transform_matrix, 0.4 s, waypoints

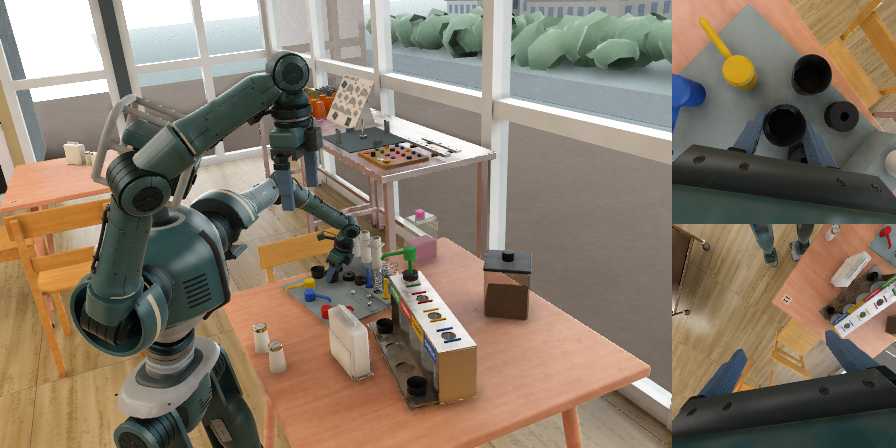R 406 -93 1466, 0 0 -100, 0 100 0, 110. L 150 711 856, -40 7 -92, 18 98 0, 51. Base. Camera 788 -996 1804, -31 87 -38, 95 30 -8
right matrix: -1.000 0.000 0.000 0.406 0.000 1.000 0.000 -0.093 0.000 0.000 -1.000 1.466; gripper: 0.110
left matrix: -0.901 0.178 -0.396 0.150 0.165 0.984 0.068 0.711 0.402 -0.004 -0.916 0.856; gripper: 0.051
base: 0.000 0.000 0.000

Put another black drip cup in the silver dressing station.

right matrix: -1.000 0.000 0.001 0.406 0.000 1.000 0.000 -0.094 -0.001 0.000 -1.000 1.466
left matrix: -0.858 0.349 -0.377 0.163 0.321 0.937 0.136 0.670 0.401 -0.004 -0.916 0.923; gripper: 0.049
